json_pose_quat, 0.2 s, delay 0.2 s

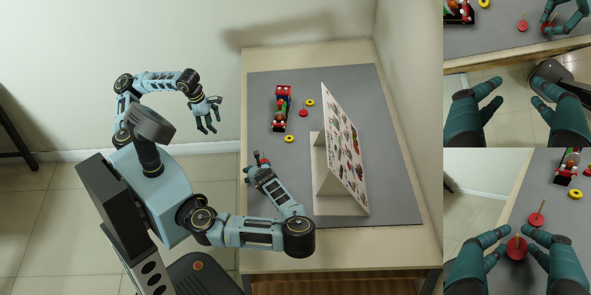R 423 -29 834, 32 70 -64, 91 -42 0, 14, tips 19 -17 129, 19 13 128, -19 25 131, -19 -24 131. L 382 170 968, 16 -20 -97, -77 -64 0, 46, tips 19 31 131, 19 -31 131, -19 -32 131, -19 32 131. Base. Camera -253 -981 2213, 34 60 -72, 79 -60 -13
{"right": {"position": [0.423, -0.029, 0.834], "rotation": [0.227, -0.763, -0.489, -0.357], "gripper": 0.014, "thumb": [0.019, -0.017, 0.129], "index": [0.019, 0.013, 0.128], "middle": [-0.019, 0.025, 0.131], "ring": [-0.019, -0.024, 0.131]}, "left": {"position": [0.382, 0.170, 0.968], "rotation": [0.056, 0.898, -0.419, 0.118], "gripper": 0.046, "thumb": [0.019, 0.031, 0.131], "index": [0.019, -0.031, 0.131], "middle": [-0.019, -0.032, 0.131], "ring": [-0.019, 0.032, 0.131]}, "base": [0.000, 0.000, 0.000]}

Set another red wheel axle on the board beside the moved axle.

{"right": {"position": [0.430, -0.010, 0.820], "rotation": [0.228, -0.760, -0.489, -0.363], "middle": [-0.019, 0.012, 0.127], "ring": [-0.019, -0.013, 0.127]}, "left": {"position": [0.382, 0.171, 0.968], "gripper": 0.047, "thumb": [0.019, 0.032, 0.131], "middle": [-0.019, -0.031, 0.131], "ring": [-0.019, 0.031, 0.131]}}
